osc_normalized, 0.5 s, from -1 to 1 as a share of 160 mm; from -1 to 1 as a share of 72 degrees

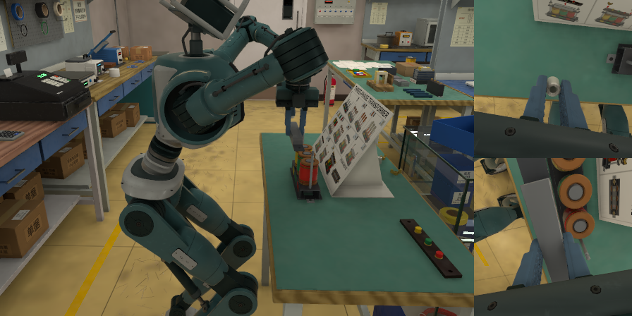R 308 -95 179, 0 -1 -100, 100 0 0, 26. L 337 203 153, 13 -2 -99, -15 -99 0, 17. Base. Camera 158 -1161 525, -1 93 -37, 100 1 0

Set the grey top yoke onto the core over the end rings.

[-0.003, 0.080, 0.019, -0.001, -0.001, -0.004, 0.67, 0.000, 0.000, 0.000, 0.000, 0.000, 0.000, 0.75, 0.000, 0.000, 0.000]
